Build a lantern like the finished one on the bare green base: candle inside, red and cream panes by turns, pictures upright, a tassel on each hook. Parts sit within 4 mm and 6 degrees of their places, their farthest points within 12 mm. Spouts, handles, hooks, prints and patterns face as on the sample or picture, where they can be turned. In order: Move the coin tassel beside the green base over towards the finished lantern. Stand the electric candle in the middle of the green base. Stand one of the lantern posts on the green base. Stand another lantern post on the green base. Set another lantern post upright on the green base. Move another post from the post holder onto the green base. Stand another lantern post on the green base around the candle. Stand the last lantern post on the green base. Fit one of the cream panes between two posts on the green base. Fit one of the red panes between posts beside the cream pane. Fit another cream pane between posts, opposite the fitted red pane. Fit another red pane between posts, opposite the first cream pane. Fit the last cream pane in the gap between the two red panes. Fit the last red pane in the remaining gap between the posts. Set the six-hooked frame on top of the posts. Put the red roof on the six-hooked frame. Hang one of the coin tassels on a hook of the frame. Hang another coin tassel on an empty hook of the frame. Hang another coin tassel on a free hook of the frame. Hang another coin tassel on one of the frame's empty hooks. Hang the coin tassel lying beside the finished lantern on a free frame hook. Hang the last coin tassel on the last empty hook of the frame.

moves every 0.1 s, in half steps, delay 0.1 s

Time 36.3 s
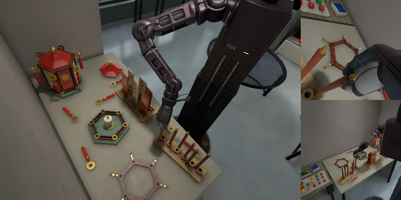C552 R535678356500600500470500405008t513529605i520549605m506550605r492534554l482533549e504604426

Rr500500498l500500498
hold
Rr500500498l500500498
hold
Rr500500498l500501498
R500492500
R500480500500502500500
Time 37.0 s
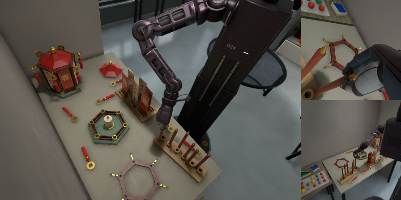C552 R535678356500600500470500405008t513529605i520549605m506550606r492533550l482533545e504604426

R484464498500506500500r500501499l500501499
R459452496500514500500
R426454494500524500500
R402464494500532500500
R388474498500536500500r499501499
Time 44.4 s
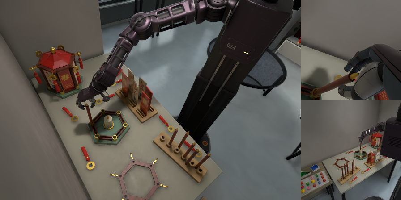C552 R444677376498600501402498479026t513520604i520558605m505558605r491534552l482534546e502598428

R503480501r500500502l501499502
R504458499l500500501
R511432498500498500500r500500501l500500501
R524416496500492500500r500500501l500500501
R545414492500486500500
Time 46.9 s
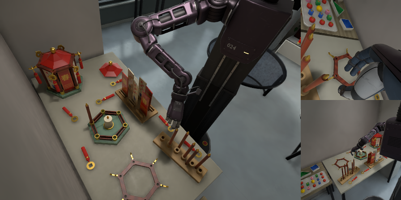C552 R546663351500600500485500401025t513520604i520558605m505558605r491534555l482533550e503598421

R519520497500494500500
R504510499
hold
R503500501
hold
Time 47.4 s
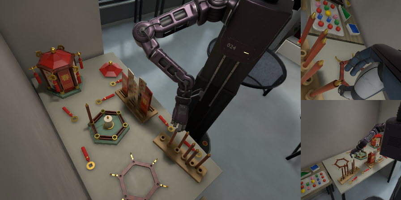C552 R550666350500600500490500400025t513520604i520558605m505558605r491534555l482533550e505601417

R503502498
R502510499
R503522501
R503536501502502499500
R502544499
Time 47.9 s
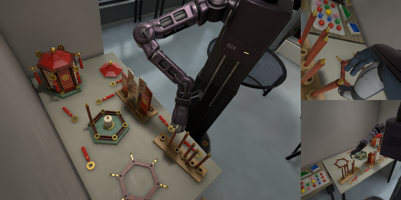C552 R550669350500600500490500401025t513520604i520558605m505558605r491534555l482533550e505602417

R503542501
R503534501t499504500i499496500m500496500
R504520499
Rm500496500
R502502499t500503500i500496500m500496500
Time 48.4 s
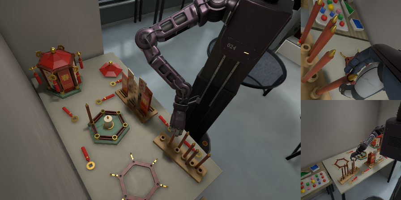C552 R550677350500600500489501401020t512523604i520555605m505556605r491534555l482533550e508607417

Rt500503500m500496500
Rt500503500i500497500m500496500
Rt500503500i500496500m500496500
Rt500504500m500496500
Rt500499500i500496500m500501500
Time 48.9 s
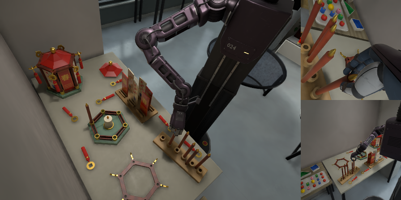C552 R550678350500600500489500401011t513527604i520550605m505550605r491534555l482533550e508608417

Ri500496500
Rt500501500i500498500m500499500
Rt501507498i500500499m500496499
Rt501510498i500500499r500500498l500500498
Rt501507498
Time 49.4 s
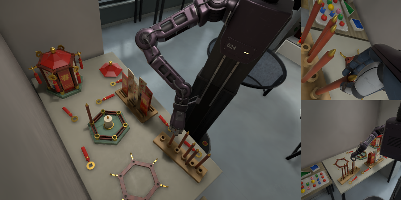C552 R550678350500600500489500401009t513527604i520548605m506549605r491534555l482533550e508608417

Rt500507498i499497499r500500498l501500498
Rt500507498i499496499m499496498r500500498l501501498
Rr500500498
Rr500500498l500500498
R503492501r500500498l500500498
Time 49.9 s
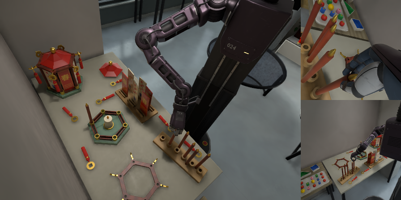C552 R550678350500600500489500401008t513528604i520549605m505549605r492534552l482534546e508608417

R503478501e492484496
R497458502500502500500r500500498l500501498
R486436507500506500500
R463428517500514500500
R438434530500524500500r500501499
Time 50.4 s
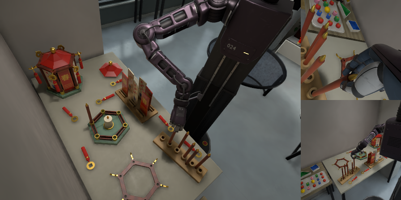C552 R548668351500600500486500401008t513528604i520549605m505549605r492534549l482535544e505603418

R416458540500532500500t500509498i499496499m500496499r500501499e472456569
R403482546500536500500t500510497i499495498m500495498l500501499e480464574
R395498549502540499500r500501499
R395506549502540499500m500494498
R396506550500540500500
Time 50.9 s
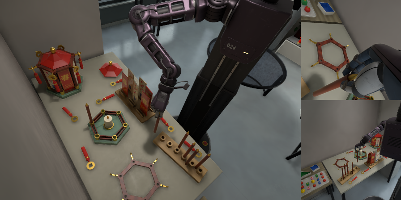C552 R528661360501600500462500408007t513529604i520548605m505549605r492535548l482535543e500594434

R398506549500540500500
R398504549500542500500
R397504548500542500500t500508498i499496499m500495498e500474543
R395504549500542500500
R395506549500542500500
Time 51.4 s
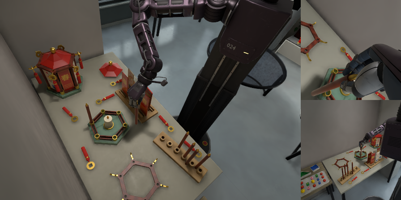C552 R499663374502600499429501429008t513528604i520548605m505549605r492536547l482536543e500589449

R395506549500542500500m500496498
R395506549500540500500
R394504550500540500500
R395504549501540502500
R400506545501538502500t500510497m500495498
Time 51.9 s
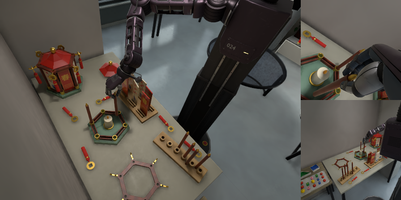C552 R475664386503600498411502455008t513528605i520548605m505549605r492536547l482536543e500586455

R411510543500534500500t500511496i499495498m500494497
R435518532500526500500t500512496
R463524517
R489522505501506502500
R498512501t500508498i500497499m500496498
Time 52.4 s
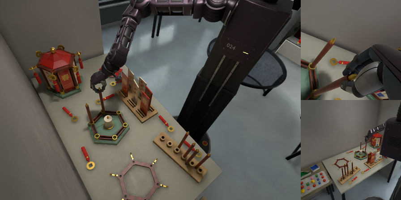C552 R455669395503600498402502479007t512528604i520548605m505549605r492536547l482536543e500587454

hold
hold
hold
R503498498501500502500
R503500498502498503500
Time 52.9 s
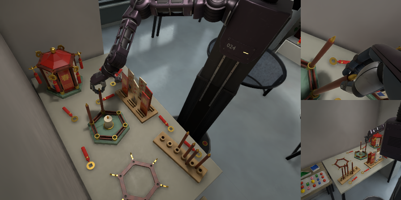C552 R455670395502600498402502479008t512528605i520548605m506549605r492536547l482536543e500588453

R505502497502498506500e497498492
R503506498
R502506499
R503508501
R503508501
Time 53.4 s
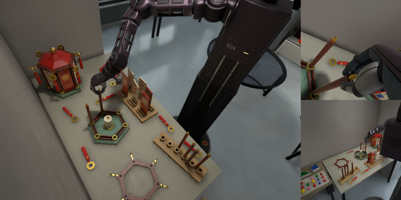C552 R455671394499600499402499479008t512528605i520548605m506549605r492536547l482536543e500588452

R503510501t501510497i499496499m499495498
R500512500t501511496m499494498
R499500498t501512496i499495498
R502500499
hold
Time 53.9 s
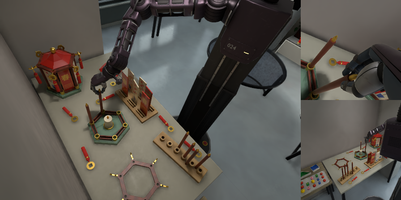C552 R455671395499600499402499479007t512529604i520547605m505549605r492536547l482536543e500588451

R503502501
hold
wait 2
R503500501
R503496501
hold
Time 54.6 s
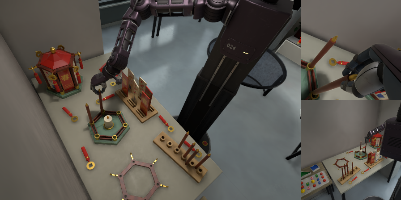C552 R455671395499600499402499479007t512528604i520547605m505549605r492536547l482536543e500588452

Rt501509497i499497499m500495498r500501499
Rt501508498
hold
hold
R502498499502500499500
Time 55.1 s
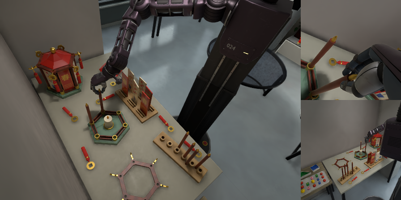C552 R455671395499600499402499479008t513528604i520548605m505549605r492537547l482536543e500588452

R500498500504502495500
R502500499503502493500
R502502499
R502504499
R503506501502500499500
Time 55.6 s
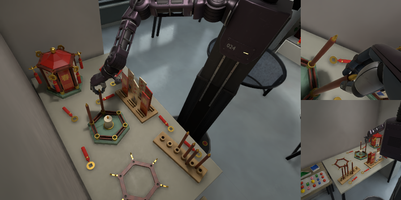C552 R455671395503600500402503479008t513528604i520548605m505549605r492537547l482536543e500588451

R503508501
R503510501
R503510501t500510497i499496499
Rt500511496m500495498
R502500499t500512496i499495499
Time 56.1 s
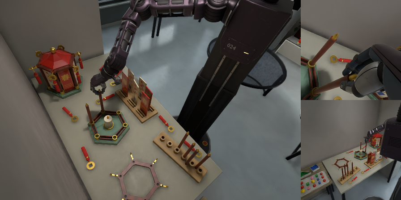C552 R455672395503600501402503480007t513528604i520548605m505549605r492537547l482536543e500589450

hold
Rm500494498
hold
hold
hold
Rt500511497
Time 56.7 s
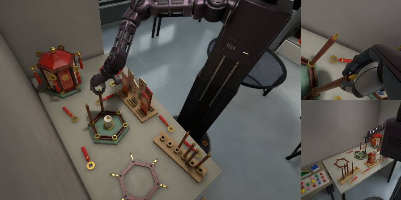C552 R455672395503600501402503480007t513528604i520547605m505549605r492537547l482536543e500589450

R503506498t500515495i498494497m500493497
R503510498501498502500t501517494i498493497m500492496
R503514498t501518493i498493497
R504518499
R503520501
R503522501
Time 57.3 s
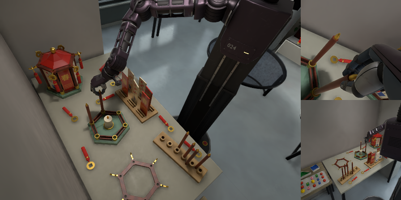C552 R456673394502600501402502479007t512528604i519547605m506549605r492537547l482536543e500589449

R500524500
R500526500
R503528501
R503530501
R503530501
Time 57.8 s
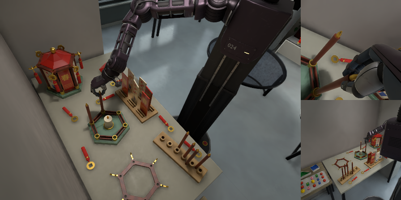C552 R455675394502600501402502479007t512528604i519547605m506549604r492537547l482536543e500591448

R503530501
R503528501
R503526501
hold
hold
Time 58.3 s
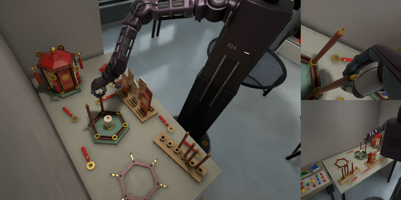C552 R455677394502600501402502479007t512528604i519547604m506549604r492537547l482536543e500592447

R503516501t502511497i499496499m499495499
R503510501t500502500i500499500m500499500
R503504501t500498500i500502500m500502500
R503500501t500496500i500504500m501504500
Rt500494499i500509500m500508500r500499501l500499501
R502498499t501493500i500510500m500508501l500498504
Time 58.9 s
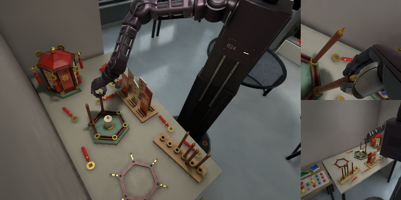C552 R455678394502600502402503479011t511526604i519549605m506551604r492537547l482536543e500592448

Rt501496501i500507501m500505501r500499504l500499503
Rt501499501m500502501r500497504l501499504
Rr500498506l500500503
R503494501r500499504l500500501
R503482501l500500501
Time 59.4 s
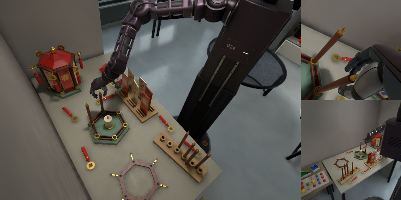C552 R455677394502600502402503479025t512521605i519558606m506558605r492533552l482534547e500592448

R504460499r500500502l501499502
R509434496500498500500
R520418491498494501500
R539414483498488501500
R560426474500482500500
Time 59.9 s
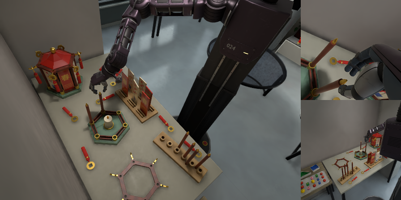C552 R456668394502600501403503478025t512521605i519558606m506558605r492533555l482533550e500586453

R582446464500474500500
R596472457499468498500
R604492454499466498500e498498494
R606506453500466500500e495502482
R604510454500466500500
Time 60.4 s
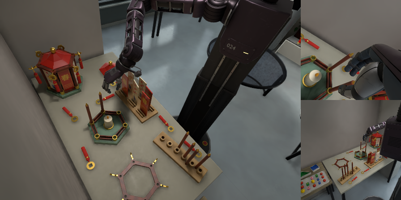C552 R477655385502600501410502456024t512521605i519558606m506558605r492533555l482533550e500583457

R604510454500466500500
R604510454499466498500
R606510453499464498500
R604512454499464498500
R602510455498464501500
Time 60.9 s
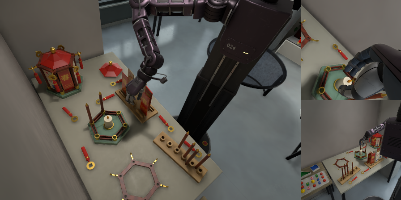C552 R500657374501600501425502434024t512521605i519558606m506558605r492533555l482533550e499587449

R605510456498464501500e501526441
R605510456500464500500
R606510453499464498500
R604510454499466498500
R604510454498466501500e516530424
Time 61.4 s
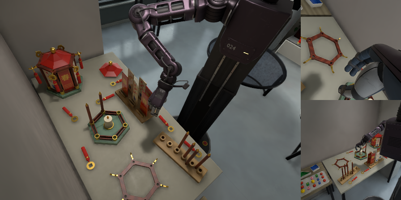C552 R528660362501600501451501413024t512521605i519558606m506558605r492533555l482533550e500594434

R604510454500466500500e520526422
R604510454500466500500e526526420
R601510456499468498500e531526424
R594510461498470501500e532524430
R571514469498478501500e529520449
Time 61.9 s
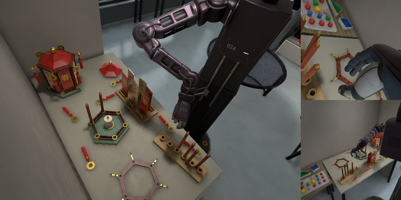C552 R553663350500600500479500402024t512521605i519558606m506558605r492533555l482533550e506602414

R542520484500486500500
R518520495
hold
hold
hold
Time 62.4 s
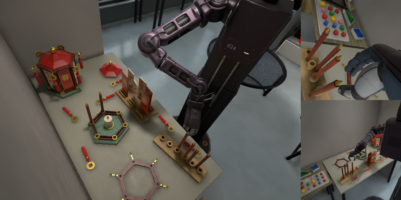C552 R563666346500600500489500401024t512521605i519558606m506558605r492533555l482533550e510605407

R503500498
R503502498
R502510499
R503520501
R503536501
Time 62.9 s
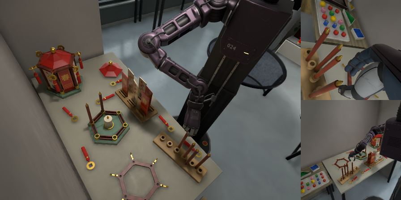C552 R563668346500600500489500401024t512521605i519558606m506558605r492533555l482533550e511606407

R502546499
R502542499
R503532501498500501500t500506500i501494500m499495500
R503518501
Rt500506500i500494500m500495500
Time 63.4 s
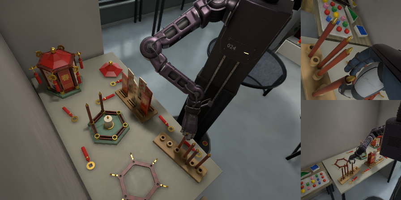C552 R563676346500600500490500401023t513522605i520557606m506557605r492533555l482533550e513611408

R502502499t500506500i500493500m500495500
Rt500505500i500493500m500495500
Rt500506500i500493500m500494500
Rt500504499i499497499m500498499
Rt501509497i499497498m500497498r500501499l500500499
